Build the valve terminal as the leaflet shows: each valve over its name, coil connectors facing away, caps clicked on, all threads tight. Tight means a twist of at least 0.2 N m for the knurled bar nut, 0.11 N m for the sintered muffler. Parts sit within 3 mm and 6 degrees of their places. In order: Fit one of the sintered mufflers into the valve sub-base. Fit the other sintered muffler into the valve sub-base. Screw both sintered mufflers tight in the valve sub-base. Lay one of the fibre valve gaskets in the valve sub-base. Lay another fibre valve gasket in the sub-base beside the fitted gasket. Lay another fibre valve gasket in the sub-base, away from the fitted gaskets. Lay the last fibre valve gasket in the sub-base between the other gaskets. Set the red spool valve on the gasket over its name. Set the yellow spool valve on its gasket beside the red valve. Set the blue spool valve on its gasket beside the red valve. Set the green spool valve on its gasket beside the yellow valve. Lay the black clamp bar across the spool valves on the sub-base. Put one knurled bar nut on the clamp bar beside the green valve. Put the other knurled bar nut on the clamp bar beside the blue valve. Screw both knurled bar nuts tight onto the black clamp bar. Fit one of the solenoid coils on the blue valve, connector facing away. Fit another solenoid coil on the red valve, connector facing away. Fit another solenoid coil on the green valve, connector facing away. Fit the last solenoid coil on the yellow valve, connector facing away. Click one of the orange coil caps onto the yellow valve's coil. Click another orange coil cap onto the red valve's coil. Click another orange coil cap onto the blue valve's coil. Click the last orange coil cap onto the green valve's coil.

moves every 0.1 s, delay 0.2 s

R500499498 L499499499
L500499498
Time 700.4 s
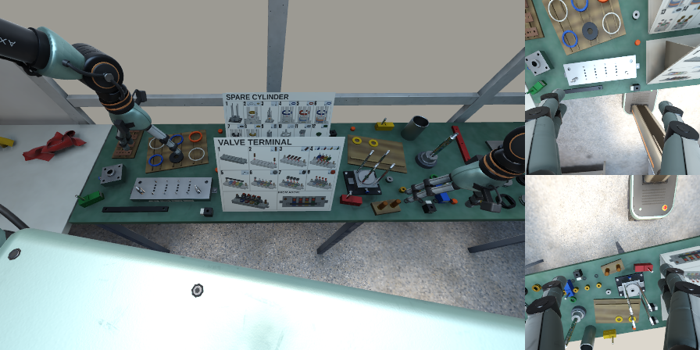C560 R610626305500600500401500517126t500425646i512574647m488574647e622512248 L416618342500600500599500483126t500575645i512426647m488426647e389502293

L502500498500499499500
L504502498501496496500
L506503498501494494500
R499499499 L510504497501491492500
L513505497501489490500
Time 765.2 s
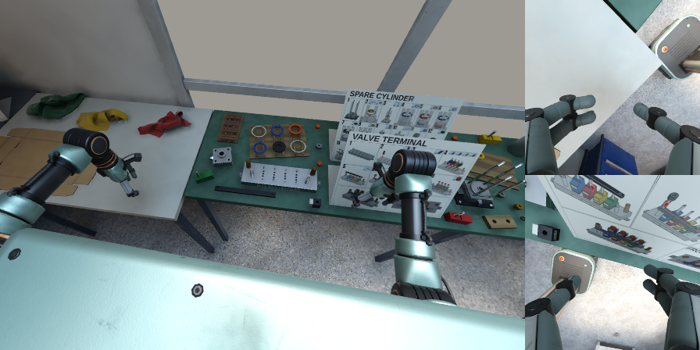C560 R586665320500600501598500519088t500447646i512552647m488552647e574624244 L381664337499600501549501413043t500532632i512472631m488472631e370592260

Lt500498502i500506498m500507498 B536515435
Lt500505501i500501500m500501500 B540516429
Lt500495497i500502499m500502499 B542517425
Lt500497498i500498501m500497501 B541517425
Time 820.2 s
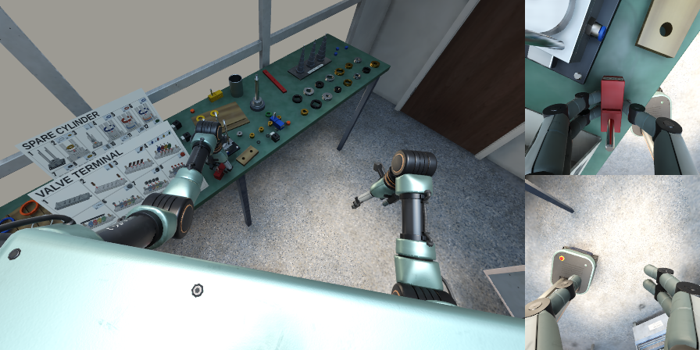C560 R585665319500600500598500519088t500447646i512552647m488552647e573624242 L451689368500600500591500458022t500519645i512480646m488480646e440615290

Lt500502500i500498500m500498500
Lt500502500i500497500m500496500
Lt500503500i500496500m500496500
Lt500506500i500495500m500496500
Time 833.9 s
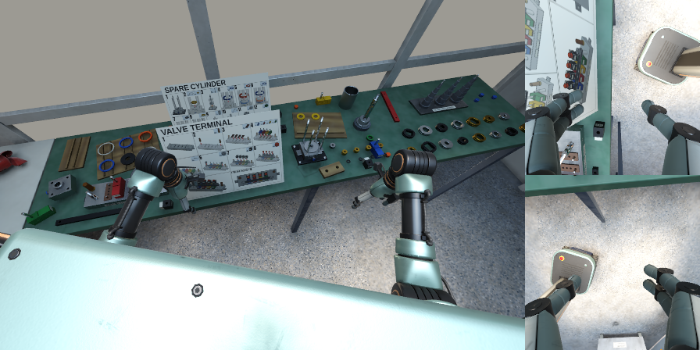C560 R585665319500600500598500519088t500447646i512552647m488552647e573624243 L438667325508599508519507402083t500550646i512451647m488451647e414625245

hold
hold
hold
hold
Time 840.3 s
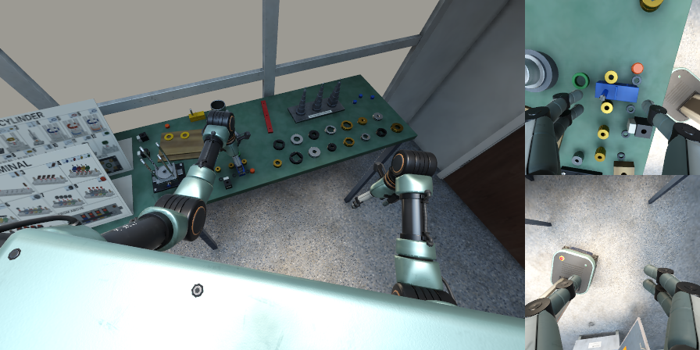C560 R585665319500600500598500519088t500447646i512552647m488552647e573624242 L467678372508599509541505409083t500550646i512451647m488451647e447615289

hold
L503509498500503500500
L507518497500505500500
L507522498500505500500
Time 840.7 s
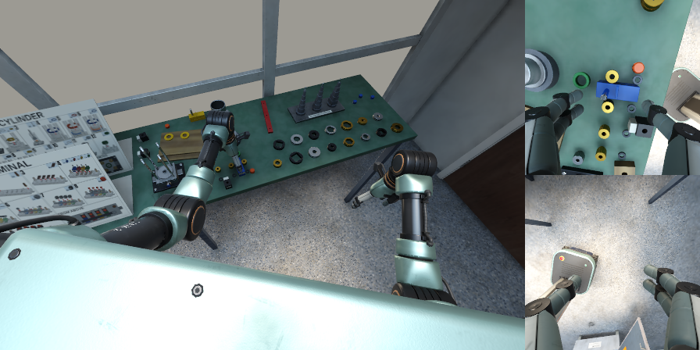C560 R585665319500600500598500519088t500447646i512552647m488552647e573624242 L467678373508599509541505409083t500550646i512451647m488451647e447615289

L503520499t500495500i500504500m500504500
L500514499t500494500i500505500m500510500
L499507498i500505500
Lt500502500i500505500m500505500
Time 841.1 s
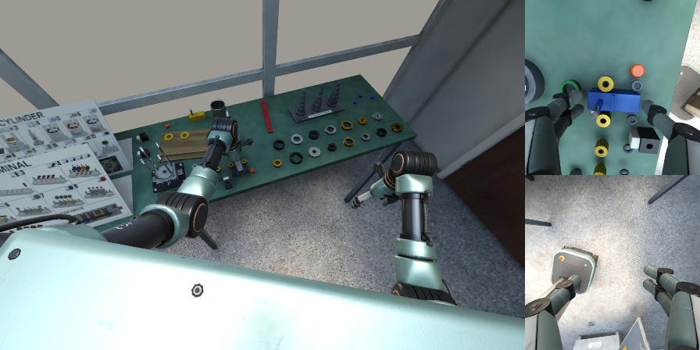C560 R585665319500600500598500519088t500447646i512552647m488552647e573624242 L469688372508599508536505407079t500548646i512452646m488453647e448614290

Li500505500m500499500
L500499499i500505500
Lt500496500i500501500m500503500
Lt500491500i500505500m500507500
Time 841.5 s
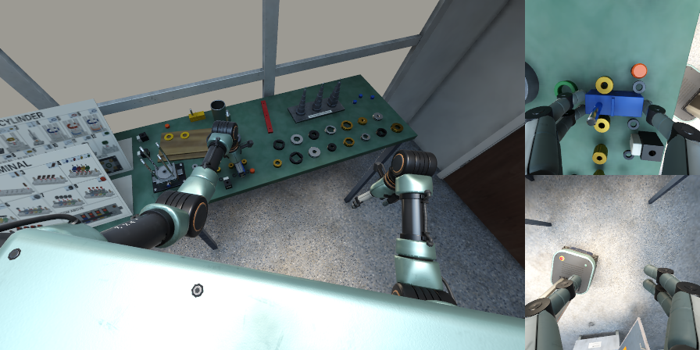C560 R585665319500600500598500519088t500447646i512552647m488552647e573624242 L469689372508599509536505407075t500549646i512457646m488457647e448614290

Lt500487499i500507499m500510499
Li500508499m500508499
L500498499t500488499i500510499m500510499
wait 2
R512498497500486500500 L496484496
R525497495500471500500 L490469493
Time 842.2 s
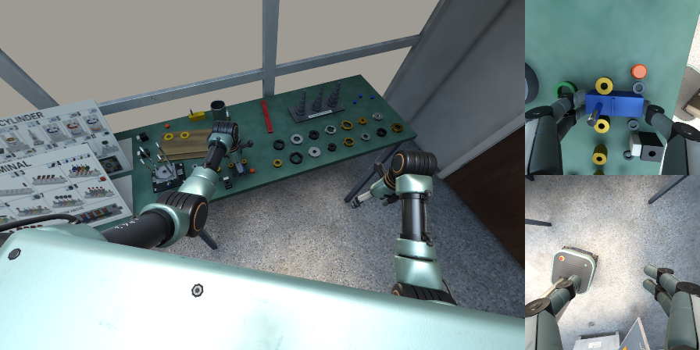C560 R585665319500600500598500519088t500447646i512552647m488552647e573624242 L469689372508599508536505407071t500547646i512458646m488458647e448614290

R536495492500460500500 L477459487
R540495491500455500500 L465456481
R541495491500453500500 L460455478
R541495492500452500500 L459455478
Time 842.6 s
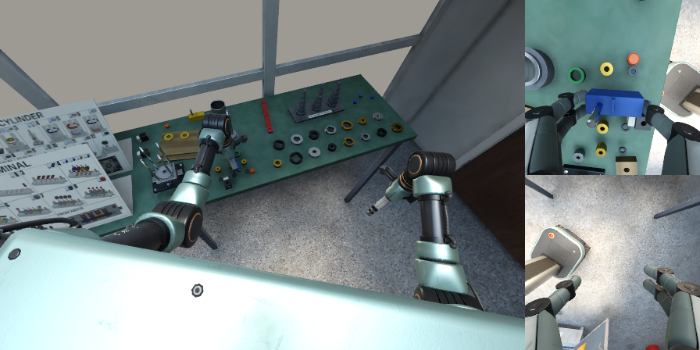C560 R599664317500600500574500567088t500447646i512552647m488552647e586620239 L460673367508599509536505407071t500547646i512458646m488458647e441619283

R542495493501451500500 L459455478
R541495492501451500500 L459456479
R541495491500451500500 L459456479
R540495492500453500500 L460455478
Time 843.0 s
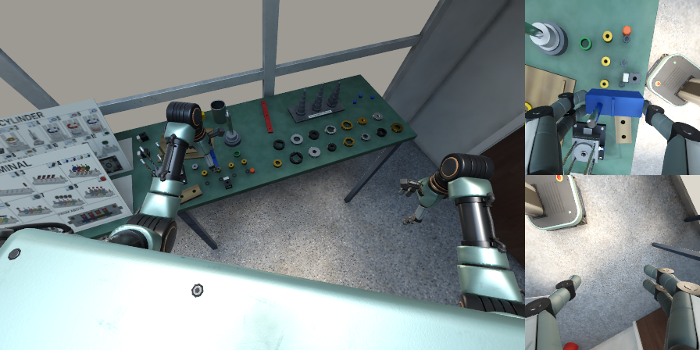C560 R618662314500600500512500599088t500447646i512552647m488552647e601612236 L443654358508599509536506407071t500547646i512458646m488458647e425621278

R535496493500459499500 L460455478
R527496494500468499500 L461458480
R515497496500481500500 L465463483
R504498498 L474472486
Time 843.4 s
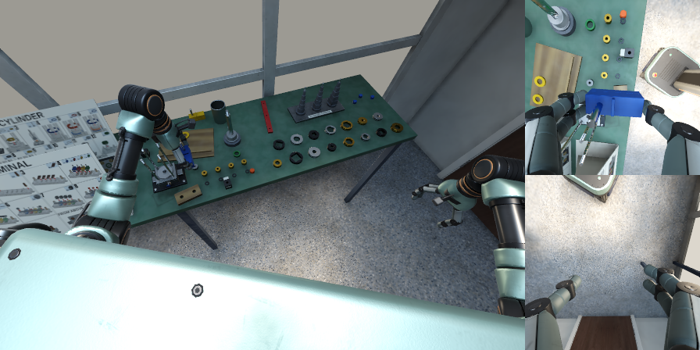C560 R633661311500600500453500588088t500447646i512552647m488552647e609605235 L426636349508599509536506407071t500547646i512458646m488458647e399613276

L486485492
hold
hold
hold
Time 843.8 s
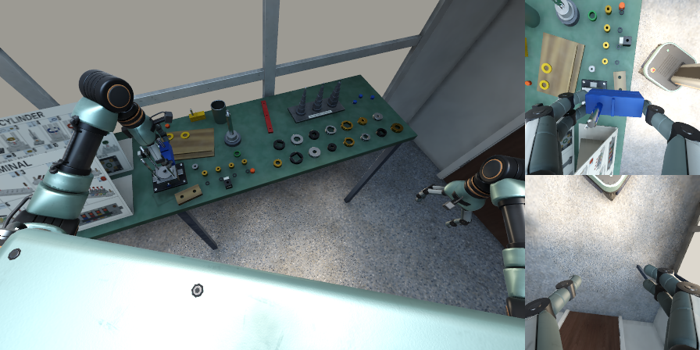C560 R634661311500600500448500586088t500447646i512552647m488552647e610604235 L420629346509599509536505407071t500547646i512458646m488458647e386604275

hold
L499498498
hold
R499498499
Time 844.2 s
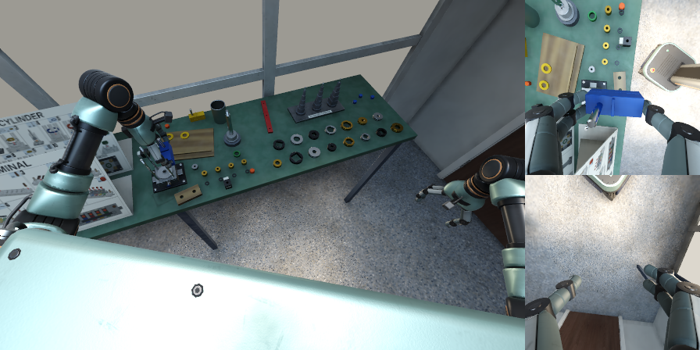C560 R634661311499600500448500586088t500447646i512552647m488552647e610604235 L420629346509599508536505407071t500547646i512458646m488458647e386604274

R499499499
hold
hold
hold
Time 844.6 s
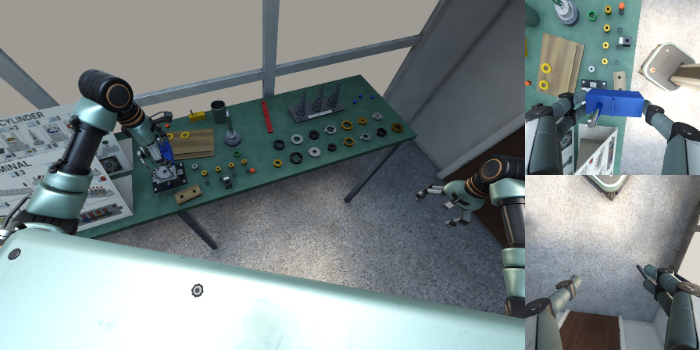C560 R634661311500600500448500586088t500447646i512552647m488552647e610604235 L420629346508599508536505407071t500547646i512458646m488458647e386604274

B501500502
B502500507
B504499514
B507499522
B510498530
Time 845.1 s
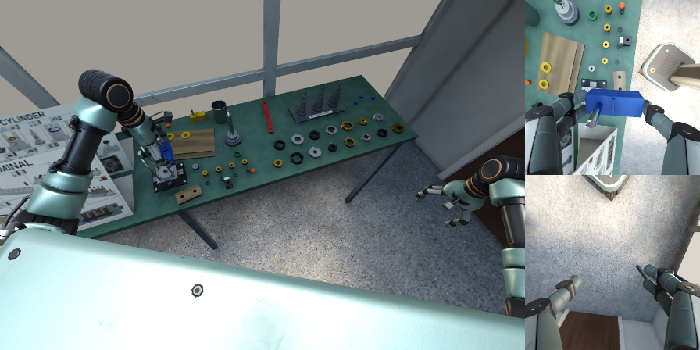C560 R634661311499600500448500586088t500447646i512552647m488552647e610604236 L420629346508599509536505407071t500547646i512458646m488458647e386604274

B512498537
B514498544
B516498549
B518498555
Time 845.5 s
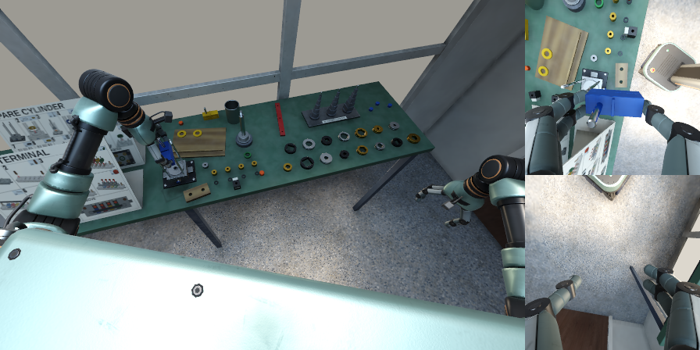C560 R634661311499600500448500586088t500447646i512552647m488552647e610604238 L420629346508599509536505407071t500547646i512458646m488458647e385604274

B520498561
B522498567
B524497573
B524497576
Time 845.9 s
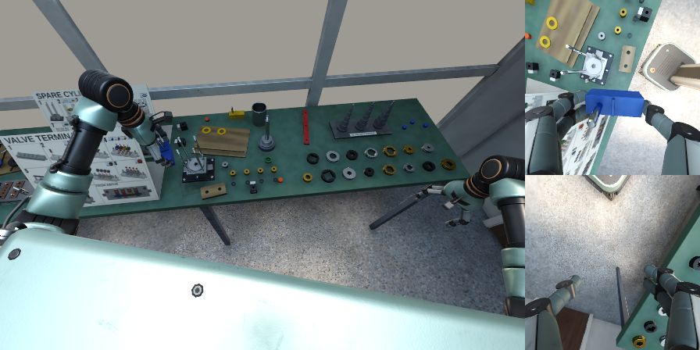C560 R634661311499600500448500586088t500447646i512552647m488552647e610604240 L420629346508599509536505407071t500547646i512458646m488458647e385604273

B525498578
B526498579
B527497584
B527497586
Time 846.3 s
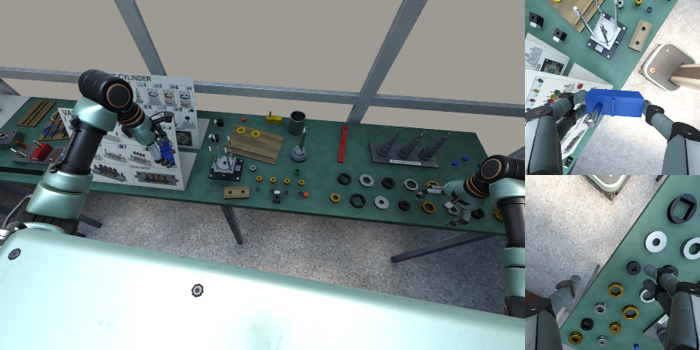C560 R634661311499600500448500586088t500447646i512552647m488552647e609604240 L420629346508599508536505407071t500547646i512458646m488458647e384604272

B527498585
B528498584
B527497582
B526497580
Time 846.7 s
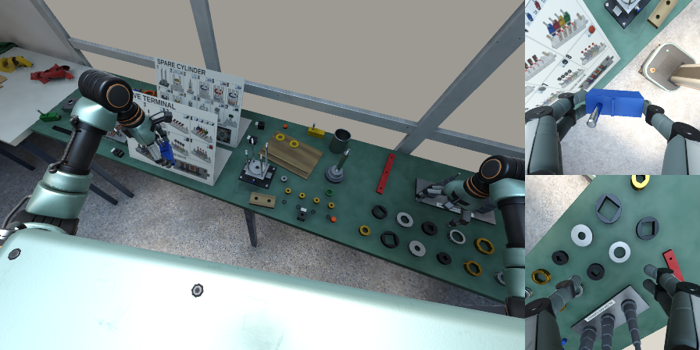C560 R634661311499600500448500586088t500447646i512552647m488552647e609604240 L420629346508599509536505407071t500547646i512458646m488458647e384604273

B525497579
B524498576
B523498572
B522498566
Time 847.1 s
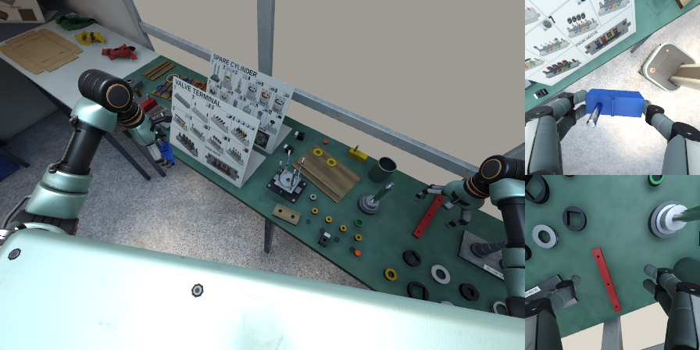C560 R634661311499600500448500586088t500447646i512552647m488552647e609604239 L420629346509599509536505407071t500547646i512458646m488458647e384604272

B520497562
B518498558
B516498551
B514498543
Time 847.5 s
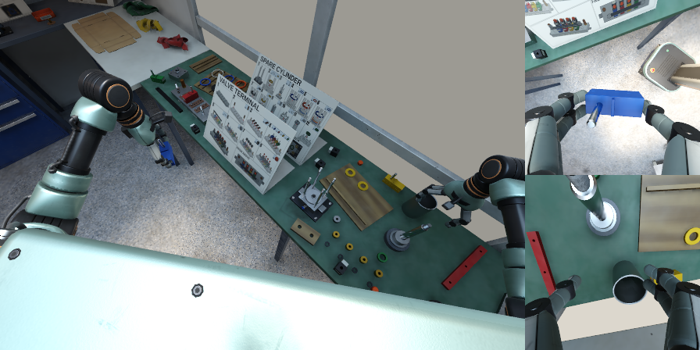C560 R634661311500600500448500586088t500447646i512552647m488552647e610604238 L420629346509599508536505407071t500547646i512458646m488458647e385604273

B512498537
B510499531
B508499524
B505499516
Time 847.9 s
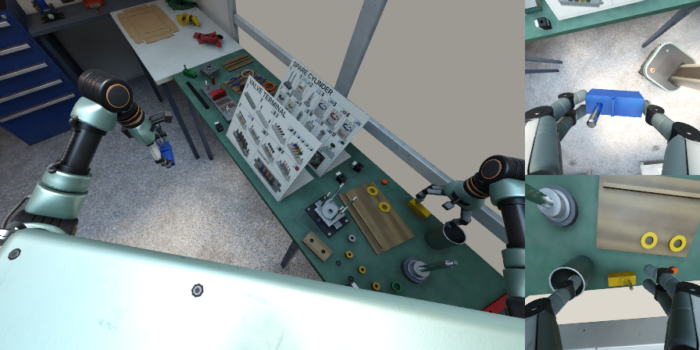C560 R634661311500600500448500586088t500447646i512552647m488552647e610604236 L420629346509599509536505407071t500547646i512458646m488458647e385604274

B502499508
hold
hold
hold
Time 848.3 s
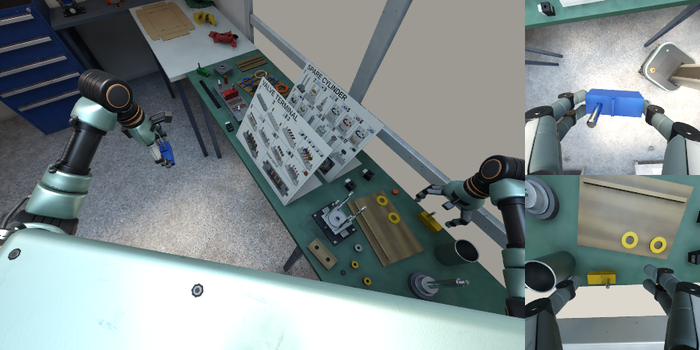C560 R634661310500600500448500586088t500447646i512552647m488552647e610604234 L420629346509599508536505407071t500547646i512458646m488458647e386604274

hold
hold
R506509500
R513521501
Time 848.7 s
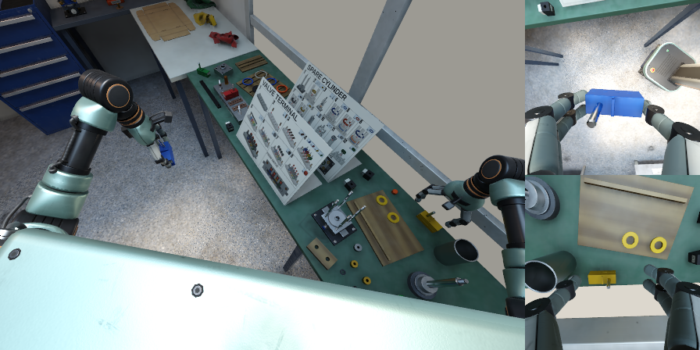C560 R634661311500600500448500586088t500447646i512552647m488552647e610604235 L420629346508599509536505407071t500547646i512458646m488458647e386604275

R520532502
R523536503500501500500
R521532502
R515524501
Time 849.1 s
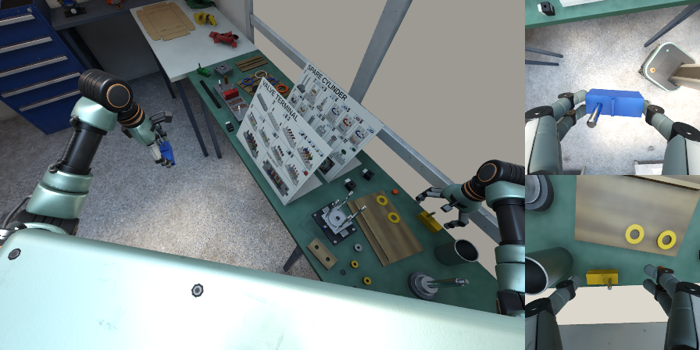C560 R640671312499600499449500586088t500447646i512552647m488552647e607606241 L420629346509599509536505407071t500547646i512458646m488458647e386604275

R508512500
hold
hold
hold
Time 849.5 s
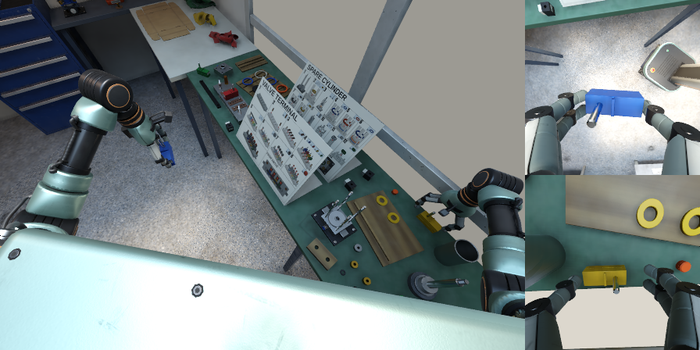C560 R646680312499600499449500586088t500447646i512552647m488552647e605606246 L420629346508599508536505407071t500547646i512458646m488458647e386604274

R506507497501501499500
R512516495
R510521495
R505520497t500506500i500496500m500497500
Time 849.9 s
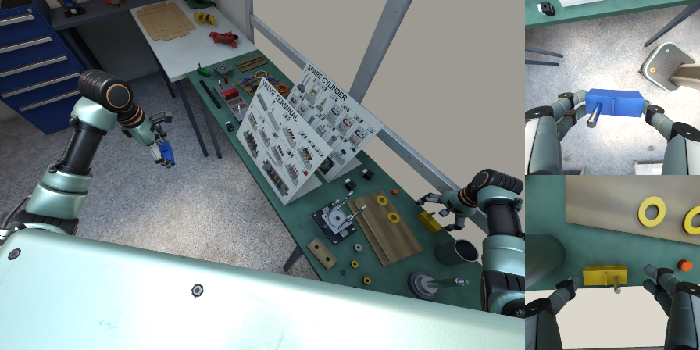C560 R648682312500600500450500587088t500447646i512552647m488552647e606605247 L420629346509599509536505407071t500547646i512458646m488458647e386604275

R501515499t500513500i500488500m500489500
R500506499i500488500m500489500
Rt500498500i500501500m500501500
Rt500499500i500499500m500501500
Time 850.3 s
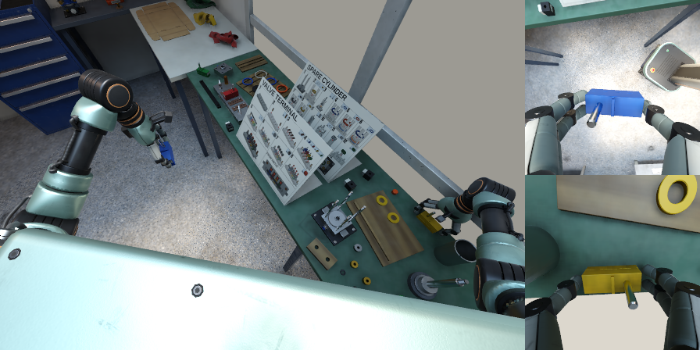C560 R650690311500600500450500587074t500454646i512545647m488546647e604605251 L420629346508599509536505407071t500547646i512458646m488458647e386604274

Rt500505500i500496500m500498500
Rt500511499i500491499m500492499
Rt500510499m500492499
R499499499t500511498i500489499m500490499
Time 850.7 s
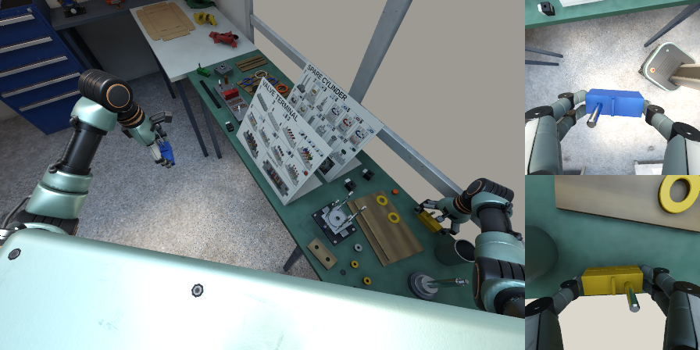C560 R650690311500600500450500587073t500455646i512545647m488545647e604605251 L420629346508599509536505407071t500547646i512458646m488458647e386604274

Rt500512499
hold
R497493498
R492482495
R483476491
R470479485500499500500
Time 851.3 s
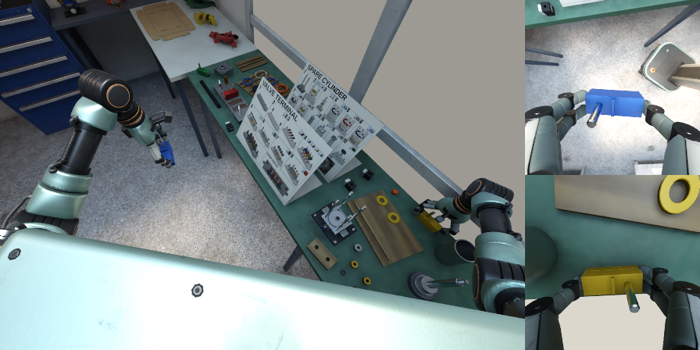C560 R649689311500600500450500587071t500455645i512544646m488544646e605606247 L420629346508599508536505407071t500547646i512458646m488458647e386604274

R460483481500498500500
R453486478500498500500
R449488476
R447493475500499501500
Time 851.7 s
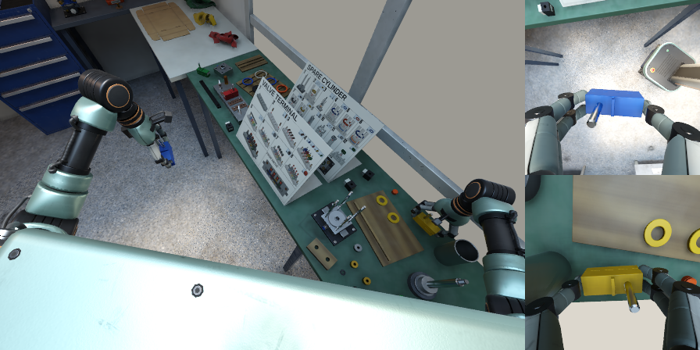C560 R635681304501600500448500586071t500455645i512544646m488544646e605609229 L420629346508599508536505407071t500547646i512458646m488458647e386604274

R444496475
R444498475500499501500
R445499474
R445500474
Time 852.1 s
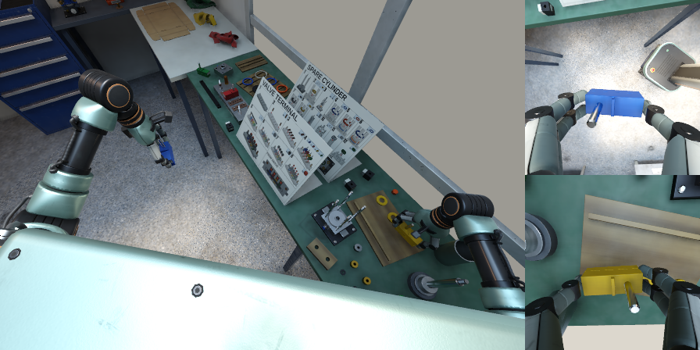C560 R612678294501600500447500585071t500455645i512544646m488544646e601612214 L420629346508599508536505407071t500547646i512458646m488458647e386604275

R444500473500499500500
R446500474
R446500474
R445500474500500501500
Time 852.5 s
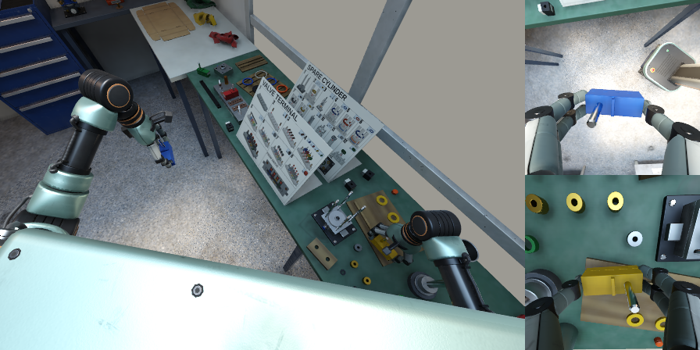C560 R589679283501600500446500584071t500455645i512544646m488544646e584618202 L420629346508599508536505407071t500547646i512458646m488458647e386604275

R446500475500501501500
R455499478500503500500
R466498483500504500500
R482499491500503500500
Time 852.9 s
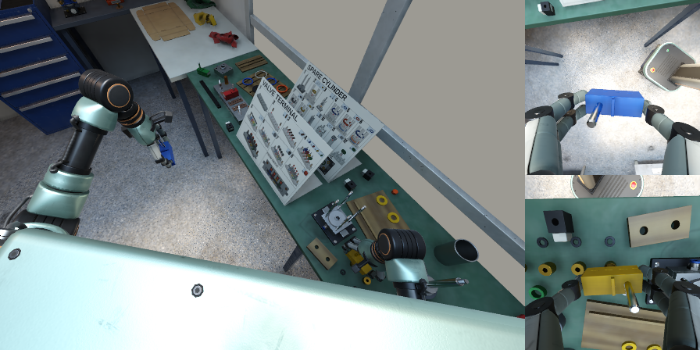C560 R566679273500600500447500585071t500455645i512544646m488544646e552621193 L420629346508599509536505407071t500547646i512458646m488458647e386604275

hold
hold
hold
R500499498
